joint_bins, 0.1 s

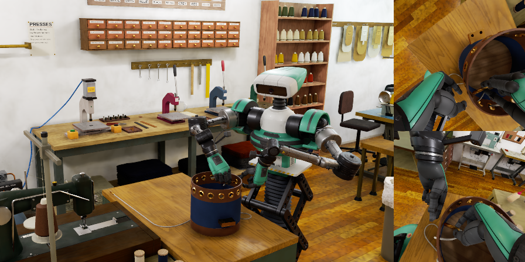R joints 90 20 -80 70 107 -74 -8, 508 34 1040, -40 1 -92, 44 88 -18, 0, tips 15 36 124, 16 55 125, 6 45 63, -10 43 56, -22 42 51. L joints 65 51 -55 110 92 -84 130, 446 73 1038, -13 -88 -45, -20 -42 88, 9, tips 15 -30 125, 15 -63 126, 7 -44 74, -10 -40 66, -21 -39 59. Torso joints 295. Base. Camera 1899 1003 1708, -75 -61 -25, -64 77 2

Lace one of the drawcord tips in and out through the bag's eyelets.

128 130 128 135 127 130 133 0 128 128 128 128 128 128 128 128 128 128 128 128 128 128 128 128 127 128 127 127 128 128 23 128 128 128 128 128 128 128 128 128 128 128 128 128 128 128 128 128 128 128
